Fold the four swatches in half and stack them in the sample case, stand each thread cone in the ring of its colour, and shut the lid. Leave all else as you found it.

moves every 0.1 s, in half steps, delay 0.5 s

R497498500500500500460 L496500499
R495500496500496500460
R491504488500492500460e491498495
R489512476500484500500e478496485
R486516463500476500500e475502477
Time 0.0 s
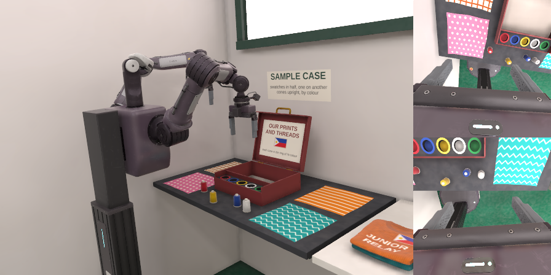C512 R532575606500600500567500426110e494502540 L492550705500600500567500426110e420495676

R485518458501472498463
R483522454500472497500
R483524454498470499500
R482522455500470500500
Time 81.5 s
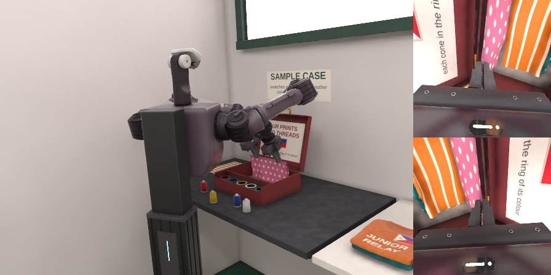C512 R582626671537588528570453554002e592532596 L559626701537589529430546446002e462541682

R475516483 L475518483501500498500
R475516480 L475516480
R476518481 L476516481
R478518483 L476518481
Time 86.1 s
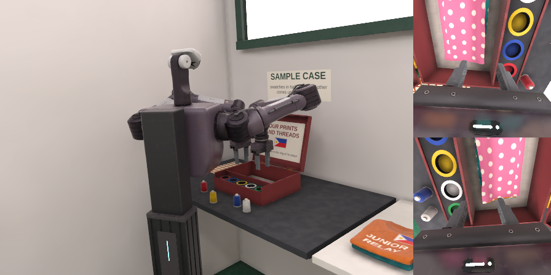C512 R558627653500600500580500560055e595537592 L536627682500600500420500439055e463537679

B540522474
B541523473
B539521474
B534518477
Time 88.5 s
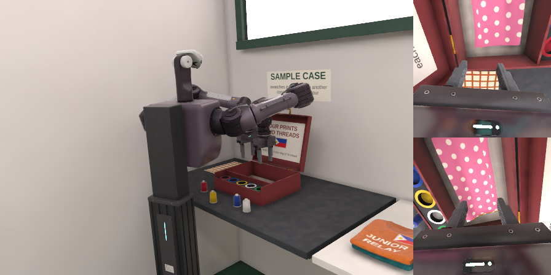C512 R564627677500600500588500548055e593537615 L546627710500600500412500452053e473536717

R461498569501496498500 L458498563500496500500
R462496567 L459498565
R464498568500498500500 L461498566500496500500
R465500570502496501500 L462498567e477496510
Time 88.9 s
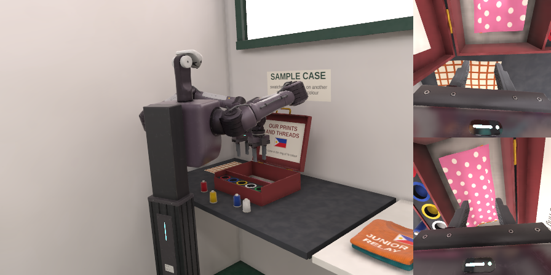C512 R557627689500600500586500550047e589535629 L539627721500600500414500449047e466536723

R466500572 L463502570
R467502574500498500500 L464502571502498501500
R470504576500498500500 L466504572500496500500
R473504576501498498500 L469504575
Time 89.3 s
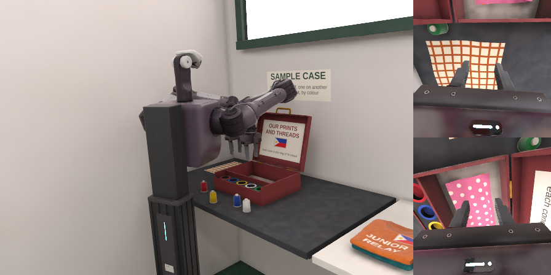C512 R549627705500600500585500553047e580534644 L530627735500600500415500447047e458536727

R477506571501498498500 L473508570500498500500
R481510566502496501500 L478510564503498500500
R486524563502496501500 L483522560503496500500
R491536559 L487536558
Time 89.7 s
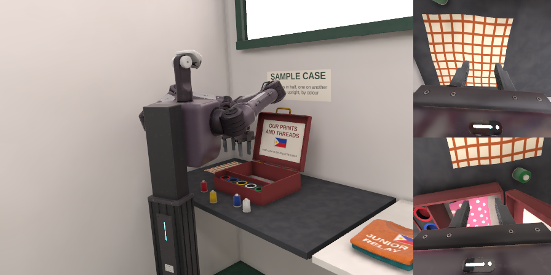C512 R543627719500600500584500554047e572536655 L523627749500600500416500446047e454535729

R496552548501498498500 L491552547500498500500
R498562534 L498562532
R502568517e463550521 L499568514
R505566504 L500566503e526564490
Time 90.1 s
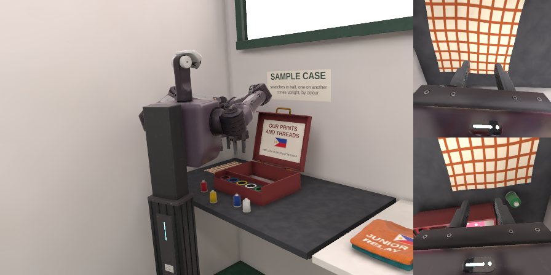C512 R537630738500600500582501557047e555541669 L517630767500600500417500444047e454540730

R502556497 L500554497e522564495
R499546494 L499546494e520550491
R501534496 L498534496
R501524496 L498524496
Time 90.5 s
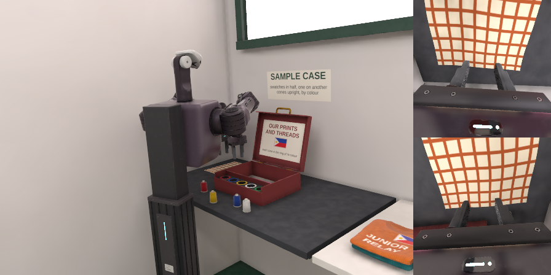C512 R536641747500600499582500557047e545550675 L516641776500600499418500443047e459548730

R499518494 L497518495
R501516493 L498516493
R502512494 L499512494
R502510494 L498510496
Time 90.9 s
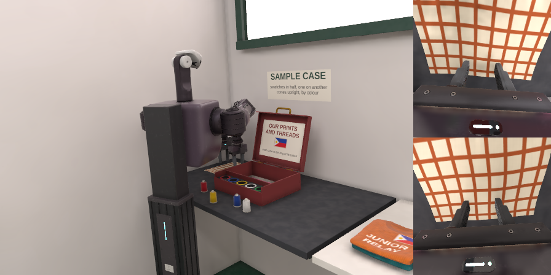C512 R536655748500600500582500558047e540559677 L516655777500600500418500443047e463560729

R499508494 L497508495
R499506494 L497506495
L497504495500498500500
R499504494500498500500
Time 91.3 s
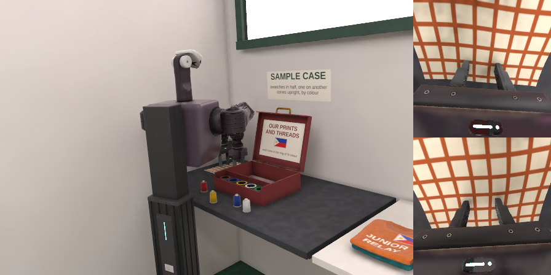C512 R536659749500600500582500557047e540561677 L516659777500600500418500443047e463562728

hold
hold
R499504494500500500493 L497504495500500500494
hold
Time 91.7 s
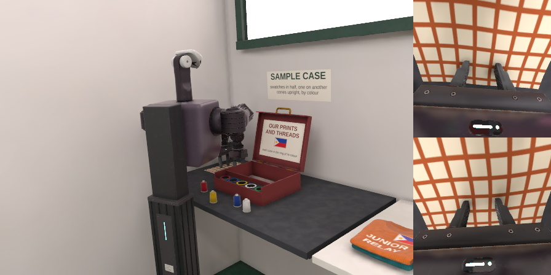C512 R537661749500600500582500557047e539563677 L516660778500600500418500443047e464564728

hold
R499504494500500500504
hold
hold
R499504494500500500493 L499504494500500500493
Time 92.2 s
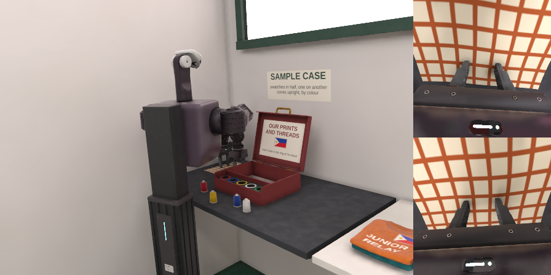C512 R537661749500600500582500558047e538563677 L516660778500600500418500442047e465564728

hold
hold
R499504494500500500504
hold
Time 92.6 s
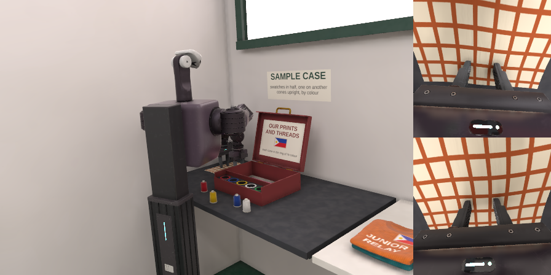C512 R537661749500600500582500558041e538563677 L516660777500600500419500442042e465564728

hold
R499504494500500500494 L497504495500500500494
hold
hold
hold
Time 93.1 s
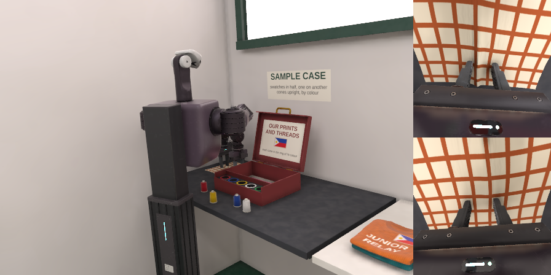C512 R536661749500600500582500558035e538563677 L516660778500600500419500442035e465564727

R502504494500500500493 L499504494500500500492
hold
hold
R499504494500500500493 L499504494500500500494
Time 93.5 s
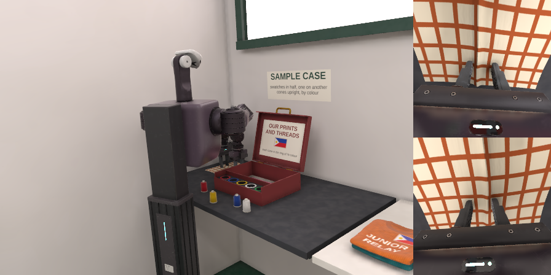C512 R536661748500600500582500558031e538563677 L516660777500600500419500442032e465564728

hold
hold
R499504494500500500494 L497504495500500500493
hold
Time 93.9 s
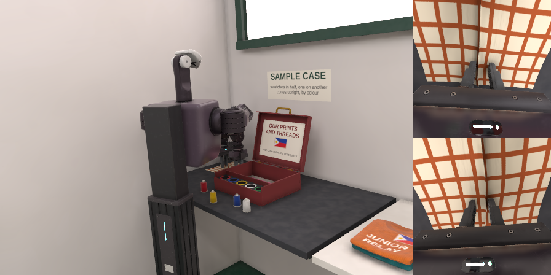C512 R536661749500600500582500558023e539563677 L516660778500600500419500442023e465564727

hold
R501504493500500500494 L499504494500500500494
R501504493500500500494 L499504494500500500494
hold
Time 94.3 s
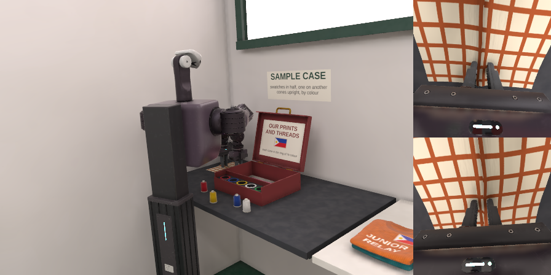C512 R536661749500600500582500558012e539563677 L516660778500600500419500442012e465564727

hold
hold
hold
hold
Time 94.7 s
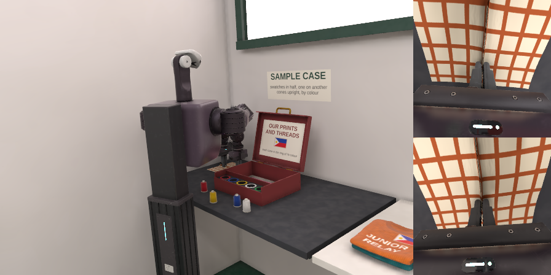C512 R536661748500600500582500558003e539563677 L516660778500600500419500442003e465564727

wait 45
R502496494 L497496495500502500500
R502488494498500499500 L497488495500504500500
R501474496498500499495 L498476496
R498464493 L497464495
R497458490 L496456492
R502452491 L496452492
R501444493 L497444495
R498440493 L497438495
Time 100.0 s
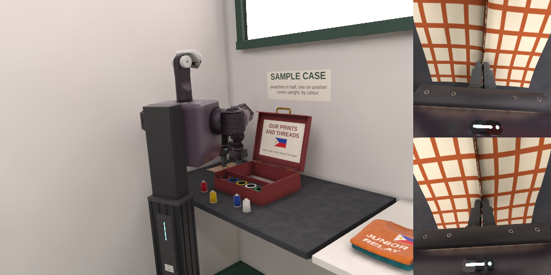C512 R537659749500600499582500558003e539561677 L516659778500600500418500443003e464562728

R498436493 L495436493
R496434492 L493434492
R499432489 L495432491
R500432487501500498500 L497430488
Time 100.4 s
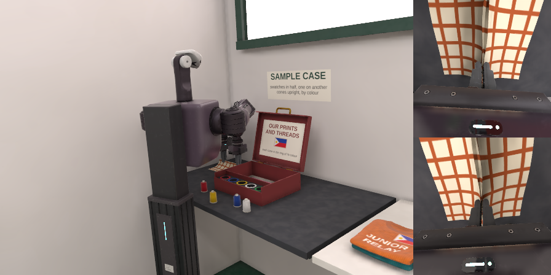C512 R536649748500600499582500558002e542554676 L516649777500600500418500443003e461555730

R501430486502498497500 L500430484501498498500
R504430482e507452485 L499430482502498497500e488460493
R503432480502498497500e505446481 L499434479502498497500e485452490
R504438475504498495500e507450478 L499440476502498497500e483456492
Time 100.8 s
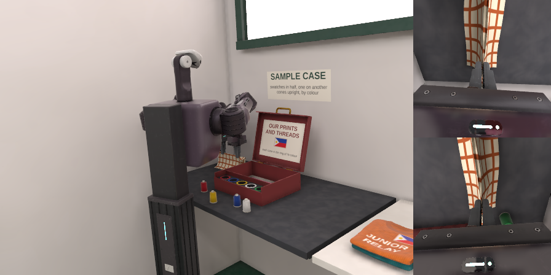C512 R536635748500600499582500558002e544546675 L515635777500600500418500443003e457546730

R505450471504498495500e514460476 L501448470504498495500e478468495
R507458465504498495500e520462472 L504456465505498494500e475470496
R512464453505498494500e527456463 L509464453506498492500e471468495
R517468442507498491500e536458454 L514468440507498491500e468474498
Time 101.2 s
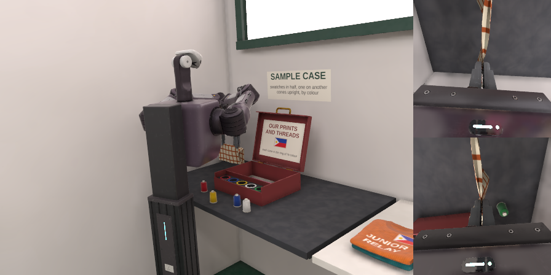C512 R536622746502600501581498558002e546537672 L515622775502600501418502442003e454539730

R521474435507498491500 L518474432506498489500e472486500
R525480433506498489500 L522480433506498489500
R527490437505500491500 L527488437506498492500
R529496441505500494500 L529496441505500494500
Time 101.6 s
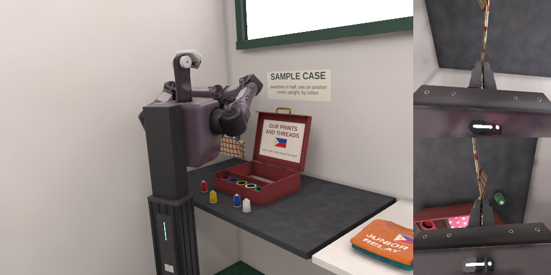C512 R537609739506600505580492560002e553523662 L516609768506600505420508441003e445527729

R530500442505500494500 L529500444505500494500
R530500442503500492500 L530500442505500494500
R530500440503500492500 L530500440505500494500
R531498441505500494500e530494450 L531500441505500494500
